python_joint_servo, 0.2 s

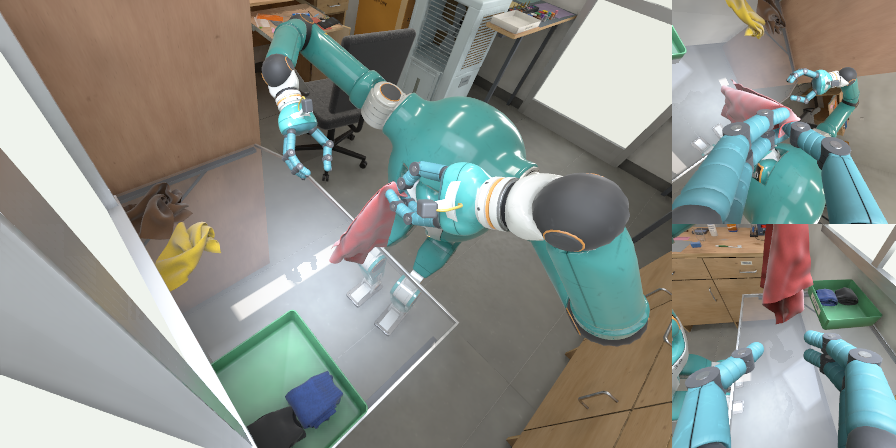R joints 115 111 -72 127 149 -47 39, 418 -159 1076, 20 82 -54, 98 -18 8, 44, tips 0 -31 145, 12 30 147, -12 30 147. L joints 117 64 -34 83 -48 92 -47, 474 80 1231, -10 -79 -61, -37 -54 76, 0, tips 0 4 145, 12 -2 147, -12 0 146. Torso joints 378. Base. Camera 814 227 1574, -50 -38 -78, -71 69 12
right.servo_j([2.015, 1.929, -1.249, 2.220, 2.606, -0.821, 0.677])
right.gripper.move(0.044)
right.move_thumb(0.000, -0.031, 0.145)
right.move_index(0.012, 0.030, 0.147)
right.move_middle(-0.012, 0.030, 0.147)
left.servo_j([2.050, 1.119, -0.601, 1.443, -0.838, 1.609, -0.825])
left.gripper.move(0.000)
left.move_thumb(0.000, 0.004, 0.145)
left.move_index(0.012, -0.002, 0.147)
left.move_middle(-0.012, 0.000, 0.146)
torso.move(0.378)
base.move(0.000, 0.000, 0.000)

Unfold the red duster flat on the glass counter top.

right.servo_j([2.004, 1.942, -1.257, 2.228, 2.625, -0.806, 0.661])
right.move_thumb(0.000, -0.032, 0.145)
left.servo_j([2.085, 1.078, -0.617, 1.426, -0.860, 1.617, -0.832])
left.move_thumb(0.000, -0.019, 0.131)
left.move_index(0.012, 0.018, 0.136)
left.move_middle(-0.012, 0.017, 0.136)
